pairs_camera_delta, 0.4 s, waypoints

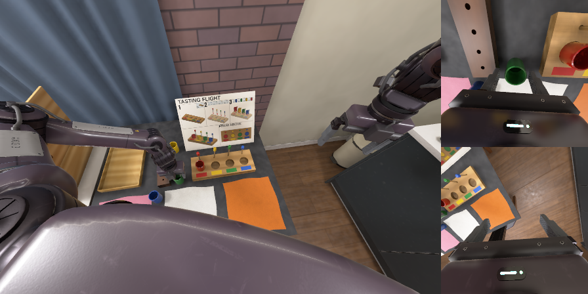R 352 -5 419, 0 55 83, 97 21 -14, 110. L -218 148 733, 0 55 84, 99 -10 7, 62. Base. Camera 753, 0 -55 -84

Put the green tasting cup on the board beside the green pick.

R: position x=+0 y=+1 z=+0 | L: position x=+0 y=+7 z=+10 rotation rx=-0.1 ry=+0.1 rz=+0.1 | base forward=+0 left=+0 turn_left=+0.0
